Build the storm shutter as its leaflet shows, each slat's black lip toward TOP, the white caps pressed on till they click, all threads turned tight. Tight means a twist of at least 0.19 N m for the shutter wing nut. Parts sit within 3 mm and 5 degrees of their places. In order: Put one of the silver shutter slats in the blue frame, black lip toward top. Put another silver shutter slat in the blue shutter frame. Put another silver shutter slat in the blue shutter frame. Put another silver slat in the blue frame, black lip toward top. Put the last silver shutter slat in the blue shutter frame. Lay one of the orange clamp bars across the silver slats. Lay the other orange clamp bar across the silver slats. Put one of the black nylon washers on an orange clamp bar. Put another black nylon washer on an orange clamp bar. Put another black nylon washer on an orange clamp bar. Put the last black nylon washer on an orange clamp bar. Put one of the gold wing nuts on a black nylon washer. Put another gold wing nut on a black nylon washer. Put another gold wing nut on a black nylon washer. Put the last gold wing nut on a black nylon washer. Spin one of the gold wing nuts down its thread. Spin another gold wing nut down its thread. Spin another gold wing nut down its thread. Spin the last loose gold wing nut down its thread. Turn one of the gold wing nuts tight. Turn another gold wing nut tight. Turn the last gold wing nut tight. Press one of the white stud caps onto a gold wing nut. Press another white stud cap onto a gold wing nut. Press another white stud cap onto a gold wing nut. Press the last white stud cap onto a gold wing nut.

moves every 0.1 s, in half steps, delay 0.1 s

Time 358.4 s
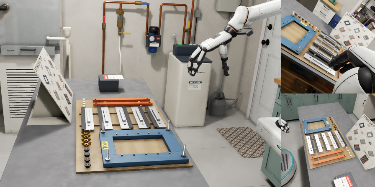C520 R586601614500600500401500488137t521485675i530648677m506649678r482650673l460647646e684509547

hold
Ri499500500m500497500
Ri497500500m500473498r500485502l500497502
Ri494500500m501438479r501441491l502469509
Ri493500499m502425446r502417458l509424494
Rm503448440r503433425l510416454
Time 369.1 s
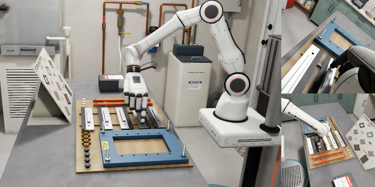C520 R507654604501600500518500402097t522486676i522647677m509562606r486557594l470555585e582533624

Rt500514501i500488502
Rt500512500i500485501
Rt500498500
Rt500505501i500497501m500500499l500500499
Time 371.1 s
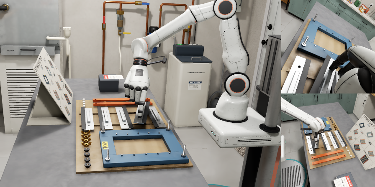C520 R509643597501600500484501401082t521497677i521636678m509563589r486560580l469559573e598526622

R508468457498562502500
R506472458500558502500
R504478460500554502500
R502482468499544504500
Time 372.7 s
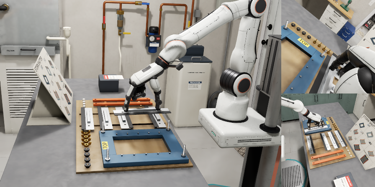C520 R509632570500600499402500483082t521497677i521636678m509563589r486561580l469559572e626524622

R490500470500536500500
R487500466500540500500
R483502461500546500500
R480504453502556500500
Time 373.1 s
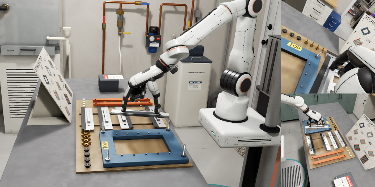C520 R507633564500600499400500507082t521497677i521636678m509563589r486561580l469559572e620523619

R477508444502564500500t500521501
R472512440500566500500
R470516439500564500500
R466518437500566500500
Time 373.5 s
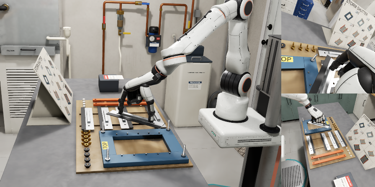C520 R502635553500600499414500551082t521497677i521636678m509563589r486561580l469559572e604526604

R466518439500564498500
R466520443500560498500
R465520445498556498500
R467522449498552498500
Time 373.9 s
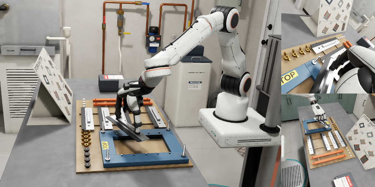C520 R494639539499600500448499585082t521497677i521636678m509563589r486561580l469559572e586539583

R472522456498544500500
R480522469498530500500
R490516484498516500500
R496506497
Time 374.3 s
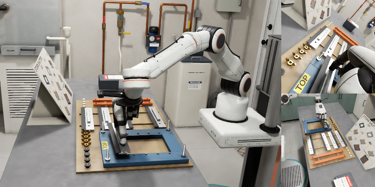C520 R488644529500600501479499598082t521497677i521636678m509563589r486561580l469559572e572556570

hold
hold
R502496502498500500500i502480503
R502498502
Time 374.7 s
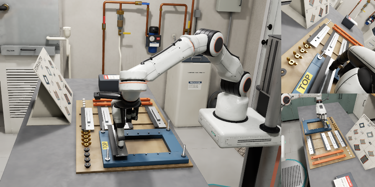C520 R488645528500600500482500598082t521497677i521636678m509563589r486561580l469559572e571558569

R503502505
R507508505500500502500
R507512505499500504500
R508514503
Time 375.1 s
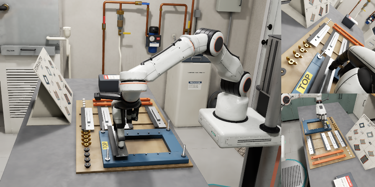C520 R488647529499600500482500598082t521497677i522637679m509563589r486561580l469559572e572557570

R503512505
R502508502
R502506502
R502506502
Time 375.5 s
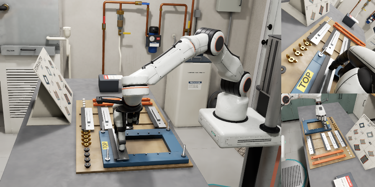C520 R489650529498600500482500598082t521497677i522637679m509563589r486561580l469559572e572557569

hold
R500500502
hold
R500498502t502521502i500479502
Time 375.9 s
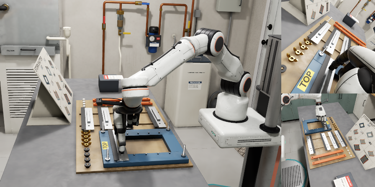C520 R489651529498600500482500598082t521497677i522637679m509563589r486561580l469559572e571558569

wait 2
Rt501511501i500490501
Rt500501500i501500500
Rt500499500i500501500
Rt500498500i500501501
Rt500498500i500501501
Rt500498500i500502500
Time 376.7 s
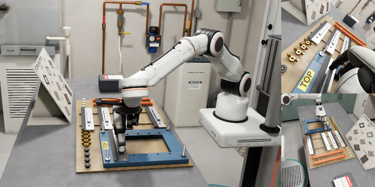C520 R488651529498600500482500598086t520495676i521640679m509563589r486561580l469559572e571558569

Rt501497500
Ri501502499
R502494502t501491499i501505499m500499504r500499502l500499502
R499486504t501489498i500506499m500499508r500500505l500499505
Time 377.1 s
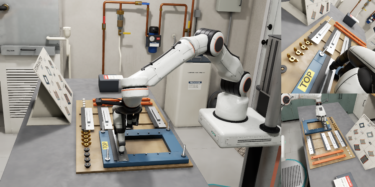C520 R488651529498600500482500598087t521495677i521641678m509563589r486561580l469559572e571558569

R494474515t501489497m500499508r500498505l500498504
R483460534t500498500m500500509r500495506l501498507
R470452556t500502501m500500508r500497506l501499505
R457456575r500498505l500501504
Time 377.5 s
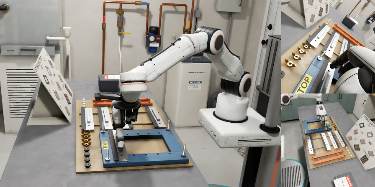C520 R486646532498600499482500598099t522483675i522646677m509562599r486558586l469557578e572556572

R449464588l501500502
R447470592m499500501r500500503l501500502
R447476594
R447486594502500498500m500500501r500501502l500499501
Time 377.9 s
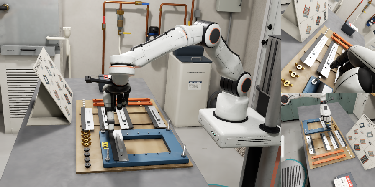C520 R474637553499600499482501598097t522486676i522645677m509562605r486556592l470557583e568550583

R447496594l500499501
R446504596
R446510596r500500501
R445516593
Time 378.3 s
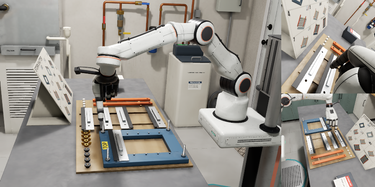C520 R462637573500600499482501598097t522486676i522645677m509562606r486557593l469556584e563551590

R449522588500502500500
R457524575
R468524554
R484518530
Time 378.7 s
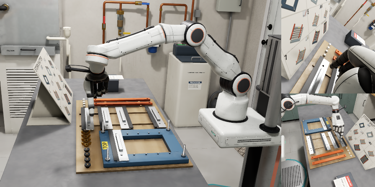C520 R452642589501600499482501598097t522486676i522645677m509562606r486557594l469556584e558555595

R494512511
R500504502
hold
hold
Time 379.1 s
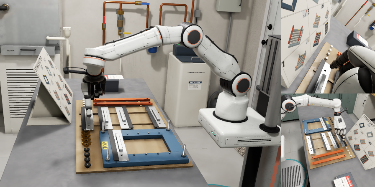C520 R449645593501600499482501598097t522486676i522645677m509562606r486557594l469556584e556556596

hold
hold
R504496503
hold
hold
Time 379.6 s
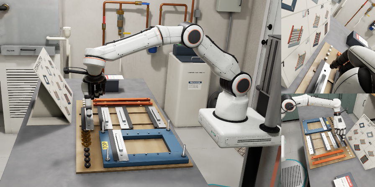C520 R449645593500600499482501598097t522486676i522645677m509562606r486557594l469556584e556556596

hold
R502506500
R502516500
R500528502
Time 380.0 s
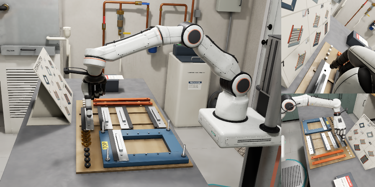C520 R449646593500600499482501598097t522486676i522645677m509562606r486557594l469556584e556556596

R498532502
R500530502
R502524502
R502516502
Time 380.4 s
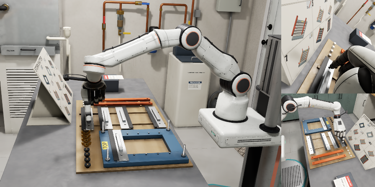C520 R449653593500600499482501598097t522486676i522645677m509562606r486557594l469556584e554558596

R502510500
hold
R502500500500498500500
Rt500505501i500497501
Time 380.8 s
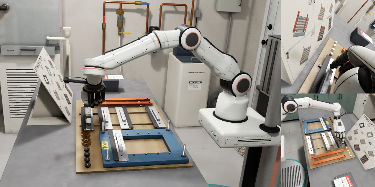C520 R449655593500600500482501598097t522486676i522646677m509562606r486557594l469556584e554559595

Rt500511501i500491501
Rt500514501i500488501
R502500502t500512500i500487500
Rt500501500i500496500
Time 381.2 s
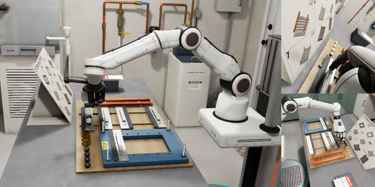C520 R449655593500600499482501598085t522494676i521639677m509562606r486557594l469556584e554559595

Rt500508502i500492502m500500498r500500498l501500499
Rt500517503i500484504m500499495r500500496l501501496
Rt500524503i501478503r500500496
Rm500500495r500500496l501501496
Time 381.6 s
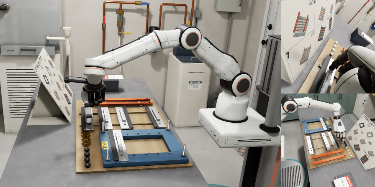C520 R449654593500600499482501598084t522495677i521638678m509562602r486557591l470556582e554559596

Rm500500495r500500496l501501497
Rm500500496r500500496l500501497
Rm500500496r500501496l500501497
Rm500500496r500501496l500501497
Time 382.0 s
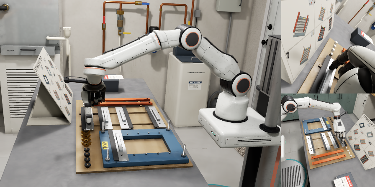C520 R449654593500600499482501598084t522495677i521638678m509561596r486557586l470558578e554558596

R502500502m500500496r499501496l500501497
R502492500m500501496r499501497l500501497
R502480498
R504460486m500502498r500502498l500500498
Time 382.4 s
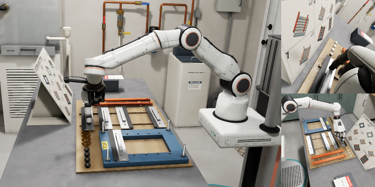C520 R449653593500600499482501598082t521497677i522636679m509563590r486558581l469559573e554558596

R506442471
R509432451
R513430433m500500499r499502499
R523434424
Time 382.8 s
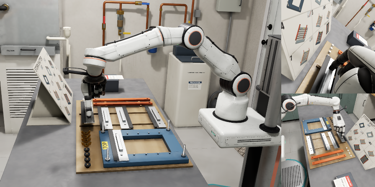C520 R451640583500600500482500598082t521497677i522636679m509564589r486560580l469559572e557557592

R529438423
R535448422
R545458419
R555476421
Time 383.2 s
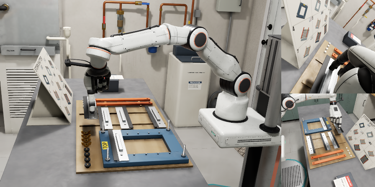C520 R457629567500600500482500598082t521497677i522636679m509564589r485561579l469559572e559557587

R561488422
R569506427
R574518432
R577528442
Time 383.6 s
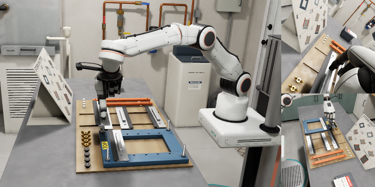C520 R471629550500600500481500598082t521497677i522636679m509564589r485561579l469559572e566555580

R578534446
R580540450t502521502i500480502
R581542455
R574542464
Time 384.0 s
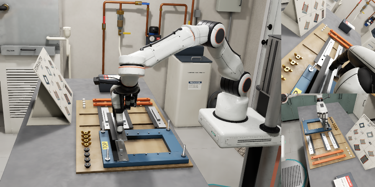C520 R490639536500600500481500598082t522497677i521636678m509564589r485561579l469559572e575550575

R561536470
R539526483
R521516493
R508506499
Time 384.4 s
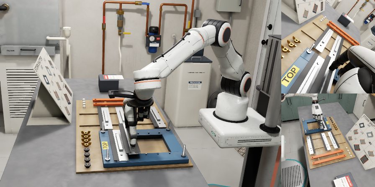C520 R499645531500600500482500598082t522496677i521636678m509564589r485561579l469559572e578549573

hold
hold
R501496504500502500500
Rt500521502
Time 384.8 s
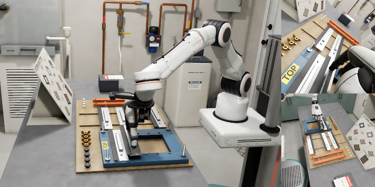C520 R500646531500600500482500598082t522496677i521636678m509564589r485561579l469559572e578549573

hold
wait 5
R502502502500498502500
R502506502
R504510503499498504500
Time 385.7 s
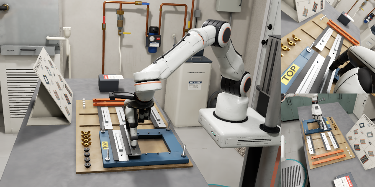C520 R500646531500600500482500598082t522497677i521636678m509564589r485561579l469559572e578549573

R504512501t499521501i501480502
R504510501
R502508502
R502504502
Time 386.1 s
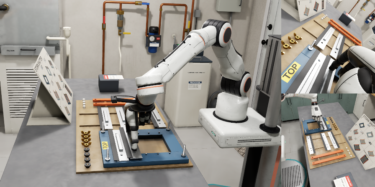C520 R500650531498600500481500598082t521497677i521636678m509564589r485561579l469559572e579549573

R504504503
R504502503
R502502502
R500500502
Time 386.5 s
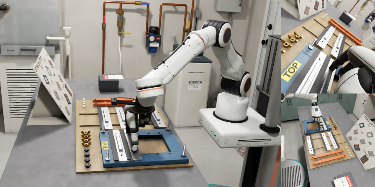C520 R500651531498600500481500598082t522497677i521636678m509564589r485561579l469559572e578550572

R498498502
hold
R500498502
R500498502
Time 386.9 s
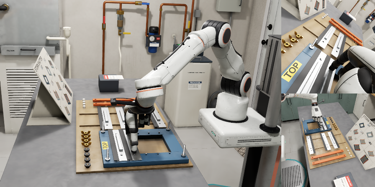C520 R500651531498600500481500598082t521497677i521636678m509564589r485561579l469559572e578550572

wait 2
R502500502t501516502i501485502
Rt500505501i500495501
Rt500499500i500501500
Rt500499500i500501500
Rt500499500i500502500
Rt500498500i500502500
Rt500497500
Rt500496500i500503500
Rt500495500
hold
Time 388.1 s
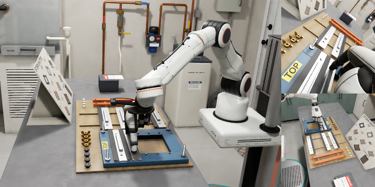C520 R500651531498600500481500598085t521495678i521638679m509564589r485561579l469559572e578550572

R502498502t501490498i501507498m500499503r501499502l500499502
R501492504t500487496i501511496m500499508r501498506l500498505
R499482508t501485496i501507498m500499508r501498504
R491470523t500494498i500505498m500500509r500498508l501498507
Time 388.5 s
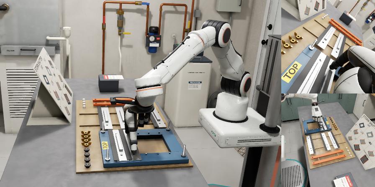C520 R499650532498600500481500598096t521485675i522643678m509562594r486559584l468557576e578550573

R482462546t500502501i500502499m500500508r499499507l501500505
R472464569m500500507r499499506l501501504
R464470586t500503501r500500503l501500502
R459476593r500500503l500500502
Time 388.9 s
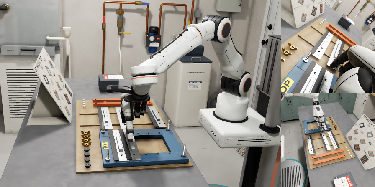C520 R494643543498600499481500598098t521485675i522646677m509562604r486557591l469557582e579545578

R459480593r500500502l500499502
R458486597502502498500
R458492599l501499501
R459498595
